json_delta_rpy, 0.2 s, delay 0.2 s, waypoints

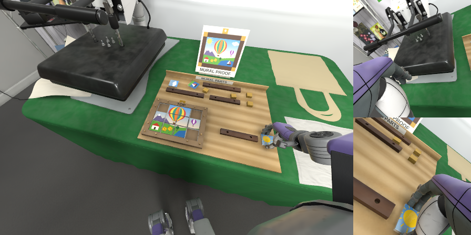R 257 -456 15, 0 0 -100, 86 -50 0, 48, tips 15 15 124, 24 78 125, 6 78 125, -10 40 63. L 357 239 408, 0 0 -100, -100 0 0, 96, tips 15 12 123, 21 -106 124, 4 -106 125, -13 -107 122. Base. Head -16 57. Camera 158 -19 519, 53 -15 -84, -28 -96 0

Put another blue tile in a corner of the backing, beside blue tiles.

{"right": {"position": {"x": -0.5, "y": 0.9, "z": 19.6}, "rotation": {"roll": 0.2, "pitch": 0.4, "yaw": -0.1}, "grip": 0.35, "thumb": {"thumb_x": 1.0, "thumb_y": 12.9, "thumb_z": -1.8}, "index": {"index_x": -1.1, "index_y": -9.9, "index_z": -1.0}, "middle": {"middle_x": 0.0, "middle_y": -5.8, "middle_z": -1.0}, "ring": {"ring_x": 0.0, "ring_y": 0.0, "ring_z": -4.6}}, "left": {"position": {"x": -0.3, "y": -0.1, "z": 0.7}, "rotation": {"roll": 0.0, "pitch": 0.0, "yaw": 0.1}}, "base": {"forward": 0.6, "left": 0.3, "turn_left": 0.0}}
